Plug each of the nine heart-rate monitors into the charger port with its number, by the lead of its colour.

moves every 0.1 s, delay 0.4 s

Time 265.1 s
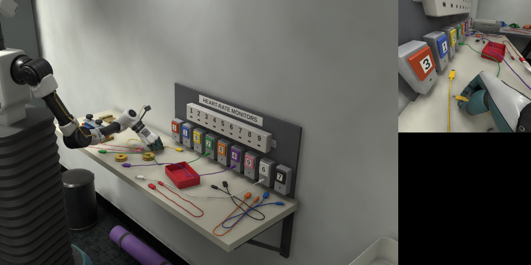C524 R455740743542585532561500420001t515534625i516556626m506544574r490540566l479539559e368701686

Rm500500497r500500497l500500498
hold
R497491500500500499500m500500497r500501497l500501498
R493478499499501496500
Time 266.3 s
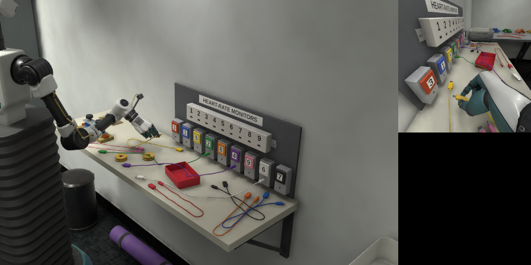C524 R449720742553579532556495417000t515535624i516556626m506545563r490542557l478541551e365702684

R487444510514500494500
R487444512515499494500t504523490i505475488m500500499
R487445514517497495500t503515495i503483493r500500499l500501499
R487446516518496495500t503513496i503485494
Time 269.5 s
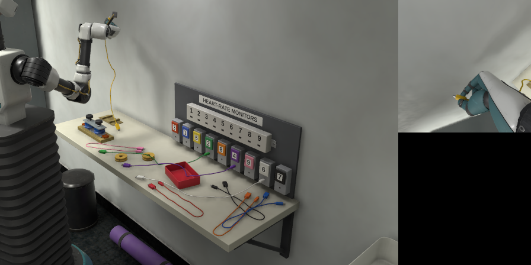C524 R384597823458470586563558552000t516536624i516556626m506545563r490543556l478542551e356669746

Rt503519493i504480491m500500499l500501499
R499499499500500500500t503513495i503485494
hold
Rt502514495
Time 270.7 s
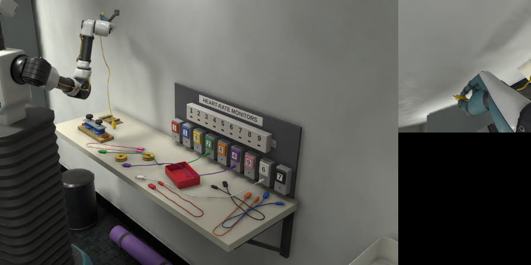C524 R376594831447464577550561562001t516535624i517556626m507545562r490543555l478542550e356665749

R532510457499516489500t503518494i502482492m500500501l500499501
R533516460497516490500t504521492i503479490
R534522463494516490500t504524491i504477489
R534527468492516491500t504527488i505474487
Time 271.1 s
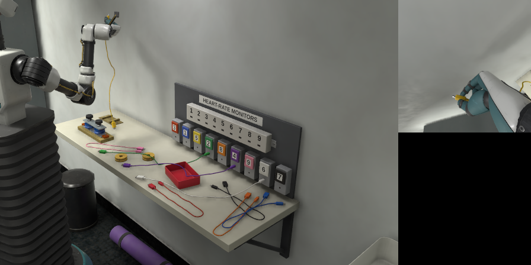C524 R387595817455467583565552556001t516535624i517556626m507545562r490543555l478542550e362670743

R534531471490516492500t503520493i504481492m500500499
R533533474489516493500t503521492i504480491
R532534475487515493500t503519493i504482492
R531535476486514494500t502517495i503485494
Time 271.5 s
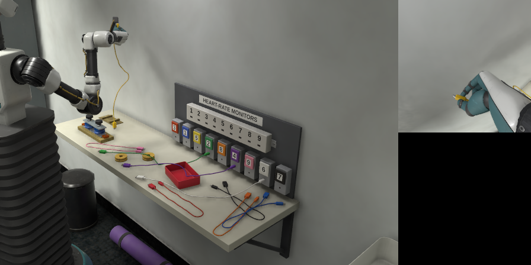C524 R401603802471478593582544537000t516535624i516555625m507545563r490543555l478542551e372678731

R531536476486514495500t502515495
R530537476486514495500t504514495i495485493
R529536476485513495500t506515495i500485494m500500501
R528536476484512495500t506517494i502484494
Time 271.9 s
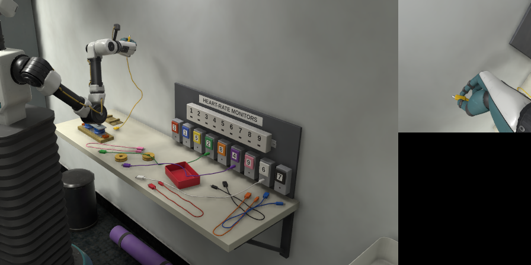C524 R414616792487493599590540514001t516535624i519556626m507545562r490543555l478542551e380685716

R527536475484512495500t503516495i502486495
R526537474484512496500t502517494i502484493
R526537472483512496500
R525536472483511497500t501519493i503481492
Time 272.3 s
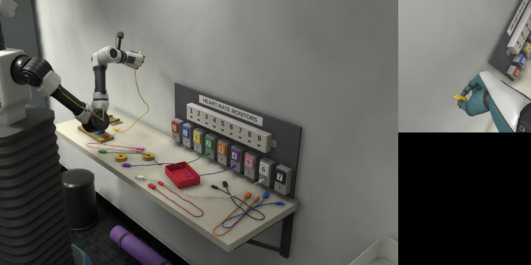C524 R430634781508516598594533487001t517534624i517556625m507545562r490543555l478542551e386688701

R524537471483511497500t500516495i502484494
R523538470483511497500t500514495i502486494
R522537469482511498500t501516495i503483494
R521537468482510499500t502519493i504480492
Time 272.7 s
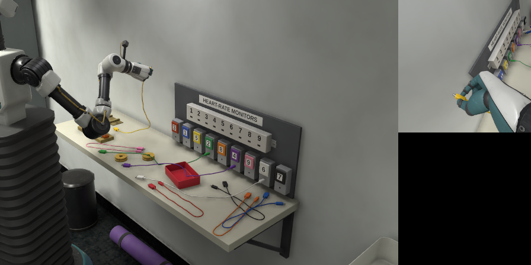C524 R441650770525536590591522466001t518535624i516556625m507545563r490543555l478542551e389688686

R520537467482510499500t501517494i503482493
R519538466483510499500t501514495i503485494
R518537466483509500500t500516494i503483493
R518537466483509501500t500514495i503485494
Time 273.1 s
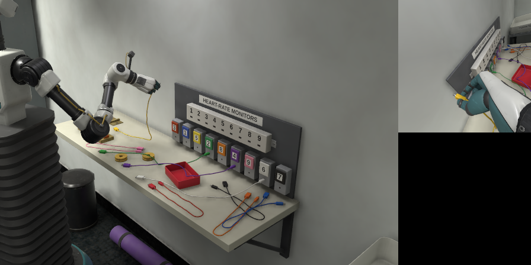C524 R452667757538555574585509449000t517535624i516556626m507545563r490543555l478542551e391687675

R518538465484508502500
R519539465485508502500t501516494i503484493
R519538466487507503500t500515495i502485494
R521539467488507504500
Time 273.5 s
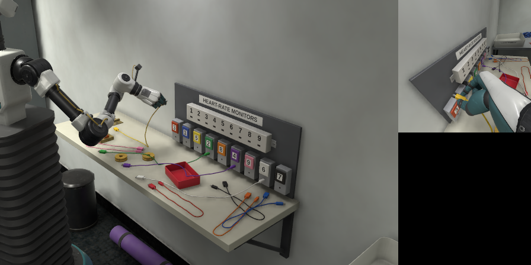C524 R460683742547571553578495438001t517535624i516556626m507545563r490543555l478542551e391685665

R523539469491506504500
R526541473494505504500
R528542478498505505500t501516494i503484493
R530541484504504506500t501519493i503480492
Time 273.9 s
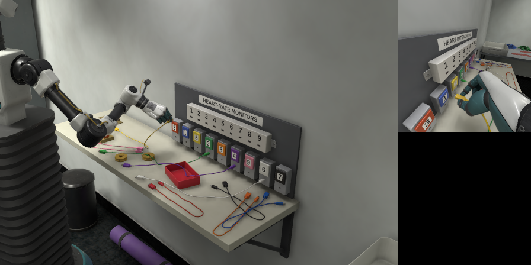C524 R468700727548581533572485432001t517535624i516556625m507545563r490543555l478542551e391683659

R530538490508502506500t502522491i504477489
R526531495510501505500t502525490i501474487
R520523499510501503500t505528488i499472485
R511512501t508531486i504470483
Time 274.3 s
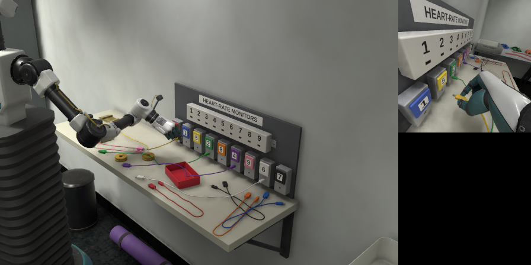C524 R479717716544586525568486428001t517535624i518556626m507545563r490543555l478542551e391683658

R503504501503500500500
Rt508528487i505473486
Rt506521492i503481491m500500499l501501500
Rt505515495i502487495
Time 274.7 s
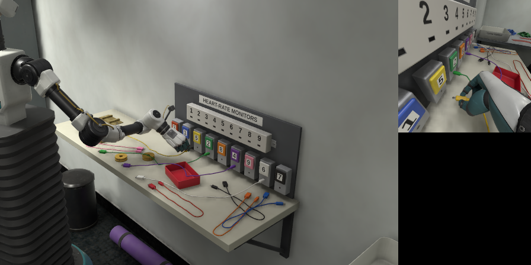C524 R489730714540585535567499426000t513535624i517555625m507545563r490543555l478542551e392683662

R500498501t502515495
R502498503501503499500
R505499507502506498500t500515495
R506499508503507497500
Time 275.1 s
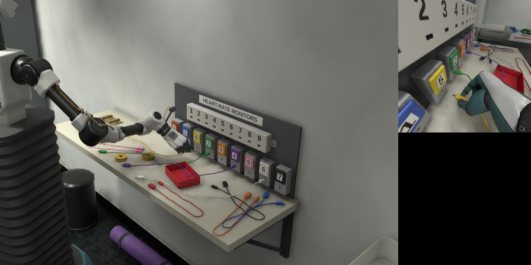C524 R489730714540584536567500426000t517535624i516556625m507545562r490543555l478542551e392683662

R506499509503507497500
R506499508502507497500
R505500507502507498500
R502499504
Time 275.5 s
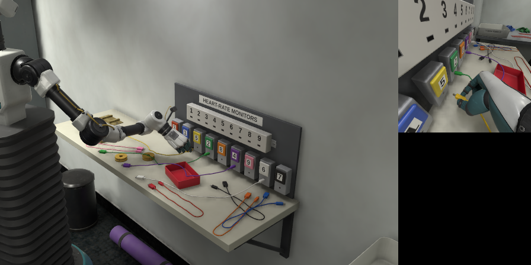C524 R491730716543583535563500423001t518535624i516556626m507545562r490543555l478542551e392684666

R500498502501501499500
hold
hold
hold
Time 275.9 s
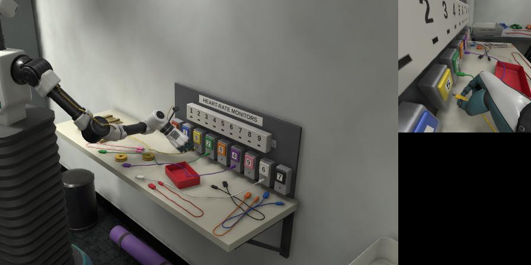C524 R494731719549581534556501417001t518535624i516556626m507545562r490543555l478542551e391686675

Rt499515495i502485494m500500501
hold
R498498503
R498499506
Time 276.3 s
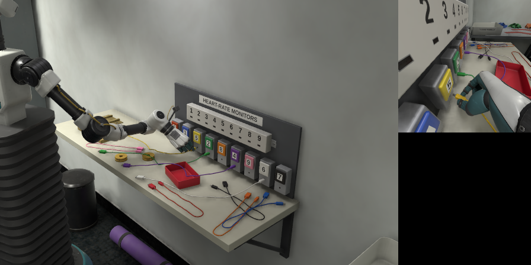C524 R494731719549580534556501417001t518535624i516556626m507545562r490543555l478542551e391686675

R500499506
R502498505500501500500
R503498504500502500500
R502499505500503500500
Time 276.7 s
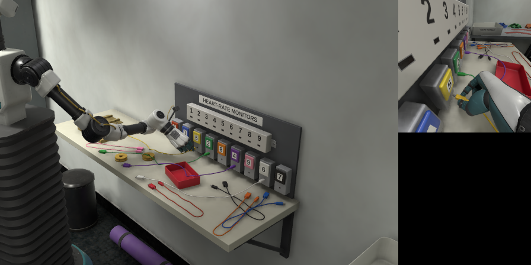C524 R494731720549580534556501417001t516535624i516556626m507545563r490543555l478542551e391686676

R501498504
Rt503517494i504482492
Rt503520492i504478490
Rt504523491i504475488
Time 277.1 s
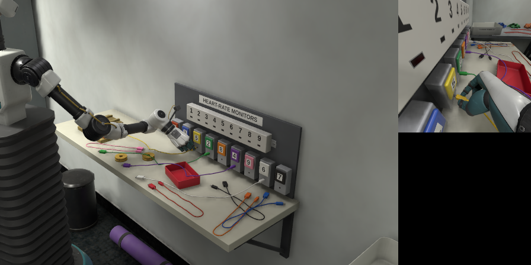C524 R495731721550580533554501416001t515535624i516556626m507545563r490543555l478542551e391686680

Rt504525489i502472485
Rt505529487i505469483
R501498502500499500500t505530486
R502497501
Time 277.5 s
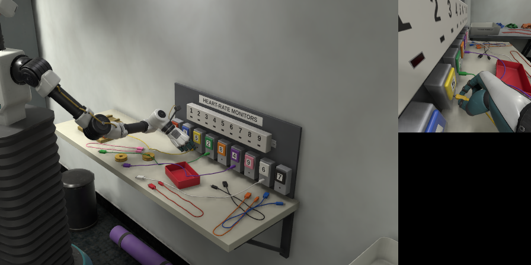C524 R495731721550580532553501415000t515536624i519556626m507545563r490543555l478542551e391686682

R503497502499500501500
R503497503498500502500
R503497505498501502500
R503497505498501502500
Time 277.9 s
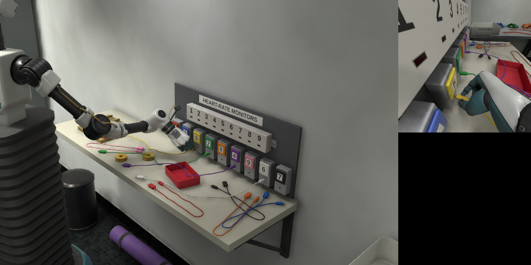C524 R495731722550581532553501415000t515536624i516556625m507545563r490543555l478542551e391686682

R502497505499500502500
hold
hold
R502496505500500500500t508529487
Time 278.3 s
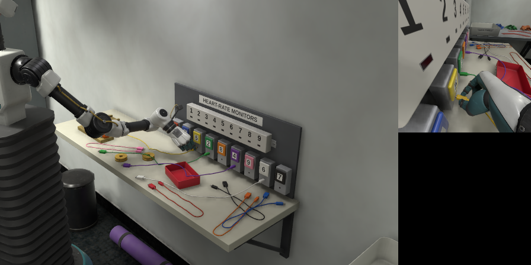C524 R496731721548583529552500415000t514536624i516556625m507545563r490543555l478542551e392685684

R503495505499500501500
R503496505499500501500
R503499505500501500500
R503499506
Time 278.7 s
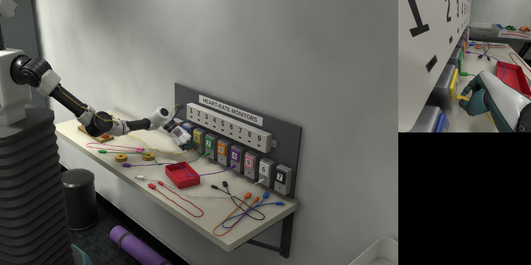C524 R496731722546584529552500415000t513536624i516556625m507545563r490543555l478542551e393685686

R503498506501501499500
hold
Rt510529486
R502498506
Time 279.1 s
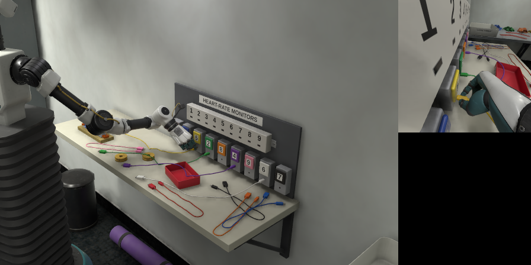C524 R497730722546585527551500414000t513536624i516556625m507545563r490543555l478542551e393684688

hold
hold
R502497501500492500500
R501496497500486501500
R501496497500488501500
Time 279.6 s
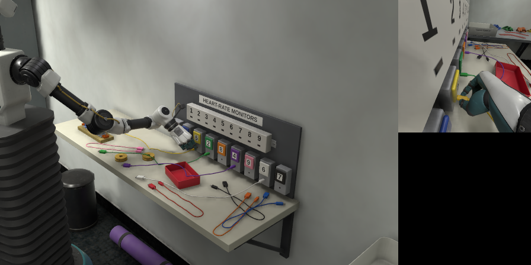C524 R497730722546585527550500414000t513537623i516556625m507545563r490543555l478542551e393684689

R500497500
hold
R499497502
hold
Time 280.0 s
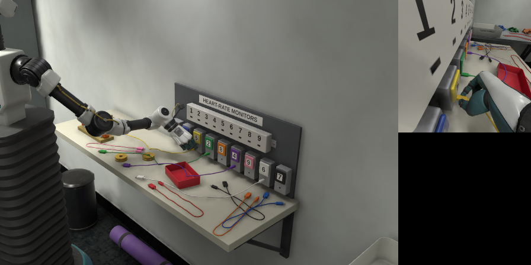C524 R497730721543585530558500418000t514536624i516556625m507545563r490543555l478542551e394684684

hold
Rt506523491i505476489
Rt502508497i501492497
Rt500499500i500501500
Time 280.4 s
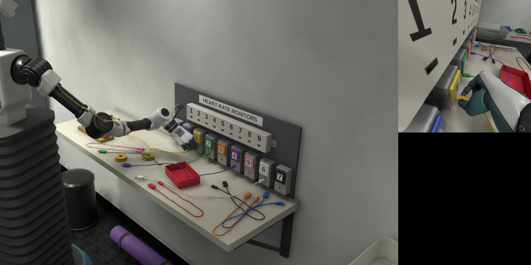C524 R497730721541585532561500421000t515536624i516556625m507545563r490543555l478542551e394684681

Rt500497500i500503500
Rt500495500i499505500
Rt501494500i499506499m500498503r500498504l500498503
Rt500496501i499505500m500499503l501497505
Rt500499500m500499507r500498507l500499503
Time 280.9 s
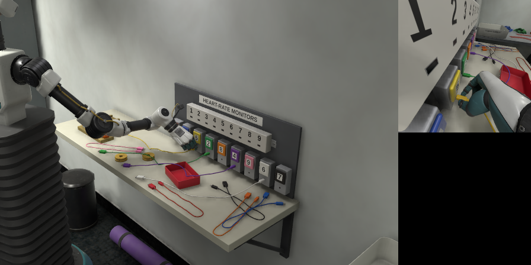C524 R497730721541585532561500421002t515534624i516558626m507545563r490543555l478542551e394684681

R498498499t500501500m500500505l500499505
R495499498t500501500r500500504
R492500496500499499500i500499500m500500502r500500502l501499504
R490501494500498499500m499500502r500500502
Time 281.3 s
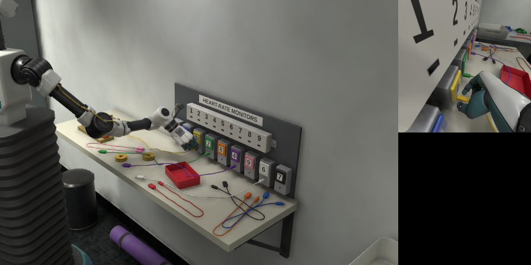C524 R497730721541585532561500421010t515529624i515564625m507544566r490541559l479540554e394684681

R491501494500498499500m499500502r500500502
R494500497m500500502
R497499499500499500500m500500502
Rm500500502
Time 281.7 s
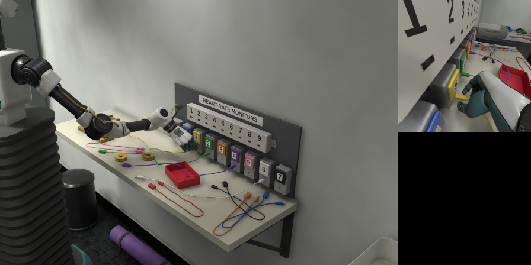C524 R496730720541585532562500422010t515529624i515565626m507543571r490541564l479539559e393685679

hold
hold
Rt500505500i501495500
hold
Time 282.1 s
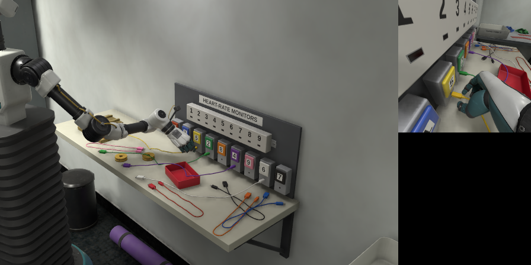C524 R494731719541585533563500423009t515529624i515564626m506543573r490541566l479539559e392685675

Rt500505500i501494500
Rt500504500i500494500
Rt500504500i500496500
Rt501506498i501493498
Rt502518493i503482492m500500498r500500498l500500498
